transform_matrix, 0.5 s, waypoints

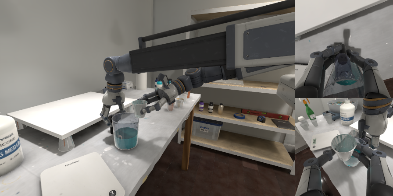R 604 77 158, 60 67 -43, 74 -67 -1, 38, tips 0 -27 146, 12 30 146, -12 27 146. L 747 76 71, 16 -6 -99, -38 -92 0, 8, tips 0 13 145, 12 -13 146, -12 -13 146. Camera 342 545 353, 44 -85 -28, -89 -46 1
right matrix: 0.292 0.741 0.605 0.604 0.315 -0.671 0.671 0.077 0.903 -0.005 -0.429 0.158; gripper: 0.038; thumb: 0.000 -0.027 0.146; index: 0.012 0.030 0.146; middle: -0.012 0.027 0.146
left matrix: 0.911 -0.382 0.157 0.747 -0.376 -0.924 -0.064 0.076 0.170 -0.001 -0.985 0.071; gripper: 0.008; thumb: 0.000 0.013 0.145; index: 0.012 -0.013 0.146; middle: -0.012 -0.013 0.146

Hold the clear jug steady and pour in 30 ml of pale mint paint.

right matrix: 0.282 0.741 0.609 0.605 0.311 -0.671 0.673 0.079 0.907 -0.001 -0.420 0.160; gripper: 0.024; thumb: 0.000 -0.019 0.144; index: 0.012 0.022 0.145; middle: -0.012 0.021 0.145
left matrix: 0.911 -0.382 0.158 0.747 -0.377 -0.924 -0.064 0.075 0.170 -0.001 -0.985 0.072; gripper: 0.017; thumb: 0.000 0.018 0.145; index: 0.012 -0.017 0.146; middle: -0.012 -0.018 0.146
